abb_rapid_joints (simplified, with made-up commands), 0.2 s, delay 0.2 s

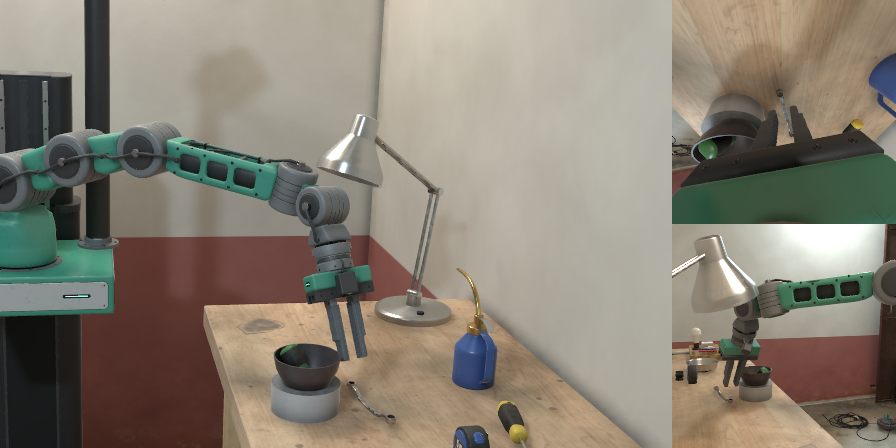R joints -57 67 -2 40 23 52 -154, 547 580 76, 39 16 -91, -20 98 9, 23. Torso joints 511. Camera 2044 152 678, -94 24 -23, 24 97 5
MoveAbsJ [-56.9,67.0,-2.1,40.4,22.6,51.8,-154.0], v10, fine, tool0;
g_MoveTo 22.6;
Set_torso [511.3];

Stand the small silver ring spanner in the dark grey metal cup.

MoveAbsJ [-56.8,67.8,-1.6,40.3,21.9,50.3,-153.1], v20, fine, tool0;
